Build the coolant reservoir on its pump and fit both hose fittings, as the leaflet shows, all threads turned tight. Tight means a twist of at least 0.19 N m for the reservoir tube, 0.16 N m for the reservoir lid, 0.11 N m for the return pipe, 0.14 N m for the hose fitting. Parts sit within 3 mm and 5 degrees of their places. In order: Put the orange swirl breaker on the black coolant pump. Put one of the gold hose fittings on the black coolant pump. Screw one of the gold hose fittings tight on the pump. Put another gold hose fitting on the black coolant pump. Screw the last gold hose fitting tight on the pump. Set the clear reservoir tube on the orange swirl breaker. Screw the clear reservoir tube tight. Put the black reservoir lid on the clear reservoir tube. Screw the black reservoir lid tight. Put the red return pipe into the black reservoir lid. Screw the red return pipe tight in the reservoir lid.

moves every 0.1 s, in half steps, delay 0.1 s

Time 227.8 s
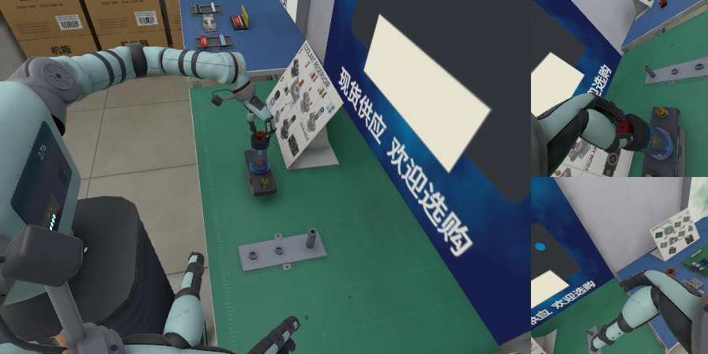C547 R496567278527548583583533454081t513490603i518589604m503590605e431583203 L500647429501600501414500550017t513476604i520447605m505446605e411611462

L499498501497600500500t499486496m500508497
L499498501499602501500i499508498
L500498503500602500500
L500498503500598500500t500489497i499506499m500506498
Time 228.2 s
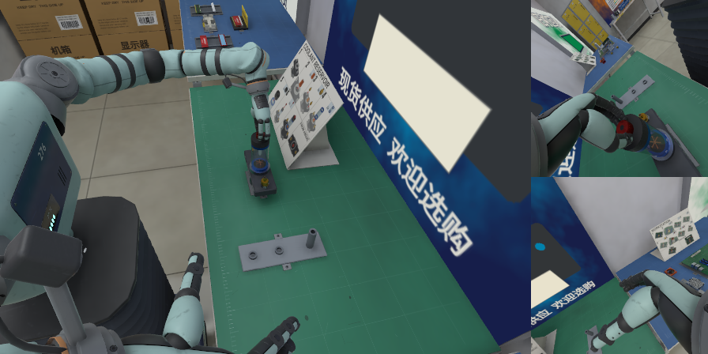C547 R496567278527548583583533454081t513490603i518589604m503590605e431583203 L500647429501600499473501596017t512476604i520446605m506446605e424612456

L499496501500582500500t500496499i499502499m500502499
L499496501501558499500t500501500i499500500m499500500
L499498501501512499500t500501500i500499500m500499500
L499498501500466500500t499502500i500499500m500499500
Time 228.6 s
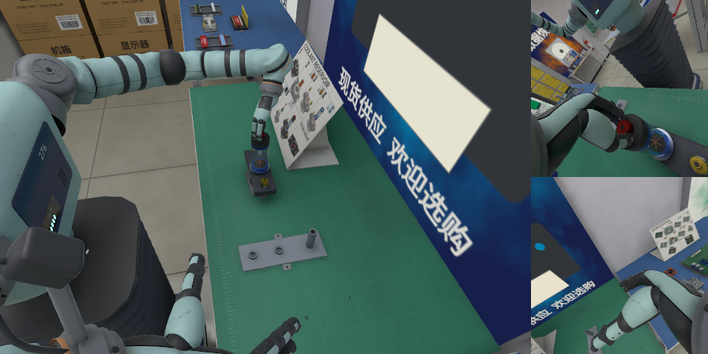C547 R496567278527548583583533454081t513490603i518589604m503590605e431583203 L500647429500600499532501595019t513477604i520445605m506445605e438607448

L496498501500430500500t499503500i500498500m500498500
L496498501500408500500t500506500i500494500m500494500
L499498501500400500500i499494500e422524540
L499500501499400499500t500503500m500495499
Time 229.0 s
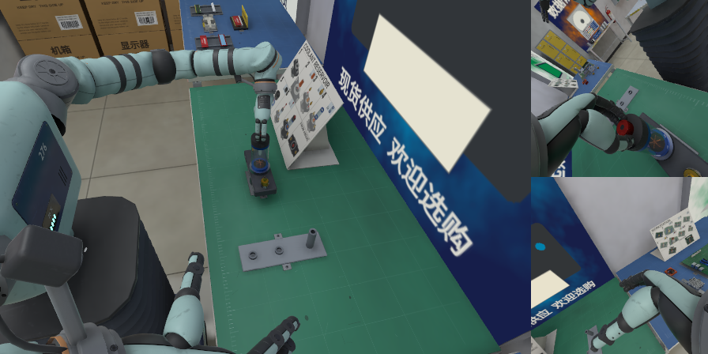C547 R496567279527548583583533454081t513490603i518589604m503590605e431583203 L500647429500600500486500599025t512480604i520442606m505442605e427611455

L499500499500400497500t500501500i500497499
L499500499500400497500i500497499m500498500
L497500500499400499500m500500501e457486519
L497500497499400499500i500499500
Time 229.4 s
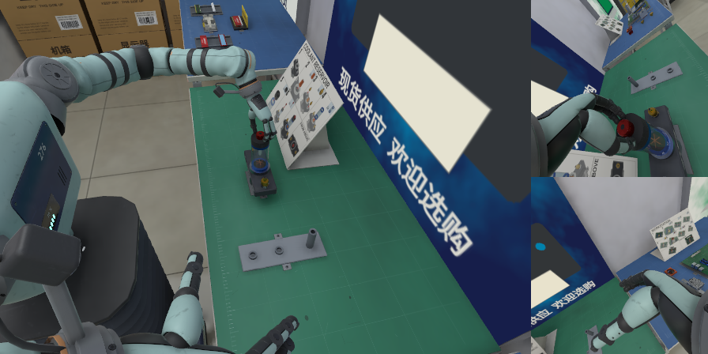C547 R496567279527548583583533454081t513490603i518589604m503590605e431583203 L500647429501600501421500562033t512483604i520438605m505437605e413611462

L497500497500400497500t501498500i500499501
L497500500501398499500t501492499i500503500m500503499
L499500501500398500500t502486497i499506499m500506498
L500500500501400499500t502481495i499509498m499509497e556516474
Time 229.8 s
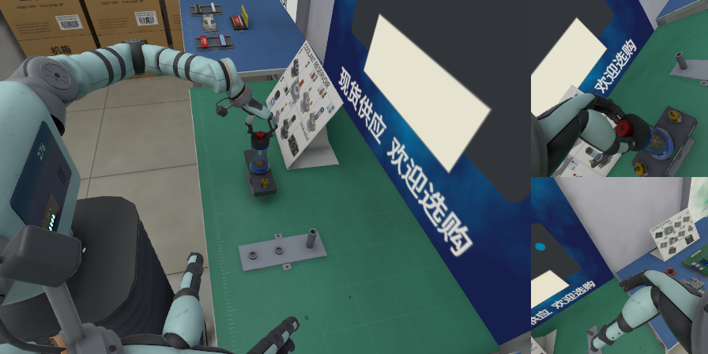C547 R496567278527548583583533454081t513490603i518589604m503590605e431583203 L500647429500600501400500490032t512481604i520436605m506438605e412609463

L500498500501414499500t503475491i499513497m499512496
L501498501501434499500t504476491
L504496501503462500500t505475490i499510498m500509497
L504496501503486500500t507474490i499510498m500509498
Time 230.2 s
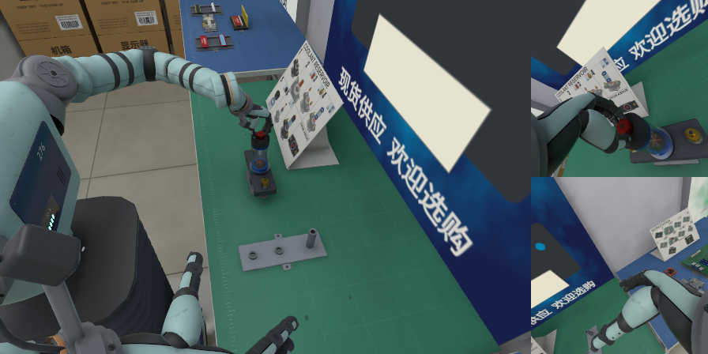C547 R496567279527548583583533454081t513490603i518589604m503590605e431583203 L499647429501600500426501433016t509474603i520444604m505446603e422611458

Lt508474489i498510498m500509497
L501498501t508473488
L501498501500502500500i498510497
L501498501501520501500t509473488
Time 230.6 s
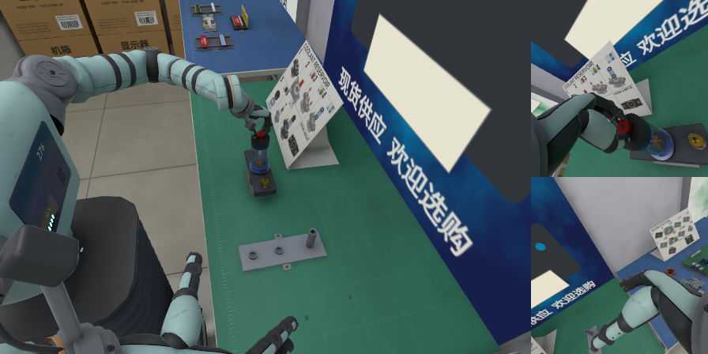C547 R496567278527548583583533454081t513490603i518589604m503590605e431583203 L499647429501600501430502429016t508474603i520445604m505446603e423611457

L501498501501538501500
L501498501499550501500
L503500500499556501500
L503500500500560500500
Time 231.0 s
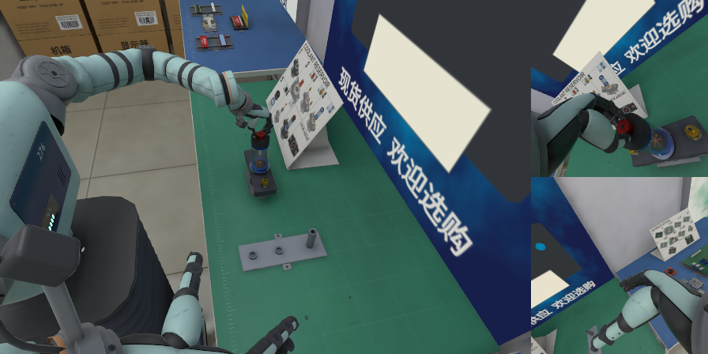C547 R496567279527548583583533454081t513490603i518589604m503590605e431583203 L499647429500600502415501448016t510474603i519445604m505446603e418611460

L501498499499562499500
L501498499499564499500
L501498499500566500500
L503498497500560500500
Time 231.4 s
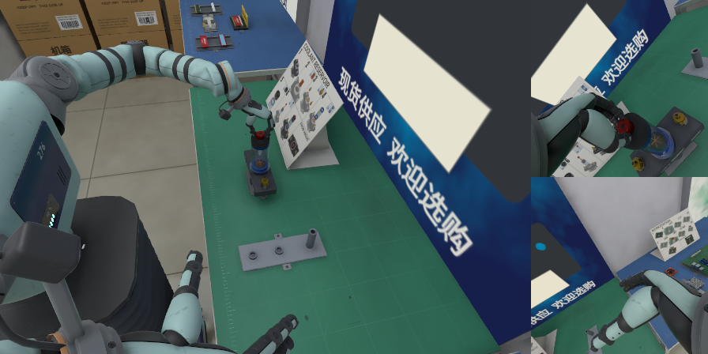C547 R496567279527548583583533454081t513490603i518589604m503590605e431583203 L499647429501600501400501491016t511474603i519444605m505447603e411609463

L501498496499552501500
L501498496499550501500
L501498496499550499500
L499498496499548499500
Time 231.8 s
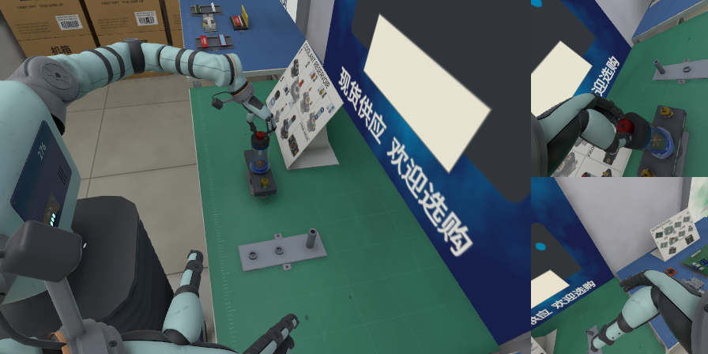C547 R496567279527548583583533454081t513490603i518589604m503590605e431583203 L500647429501600501405501533016t512474603i519444605m505447603e410608464

L499498496500548500500
L500498494500550500500
L499498496500550500500
L497498494500548500500t503474488i499513496m500508497
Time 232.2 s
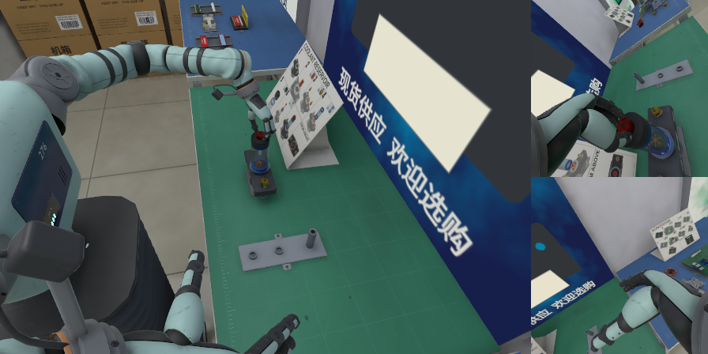C547 R496567279527548583583533454081t513490603i518589604m503590605e431583203 L500647429502600500423501564016t513474603i519444605m505447603e412610462

L497498494500550500500
L497498494500550500500
L496498493500550500500
L496498493501550501500
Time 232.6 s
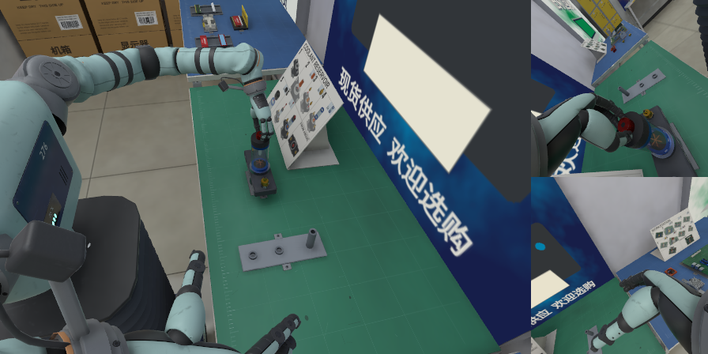C547 R496567279527548583583533454081t513490603i518589604m503590605e431583203 L500647430502600499451502587016t514473603i520443605m504447603e419611460

L494498494501550501500t500475489
L494496494500550500500
L494496497500490500500t498474488m501506497
Lt495474488i499515495
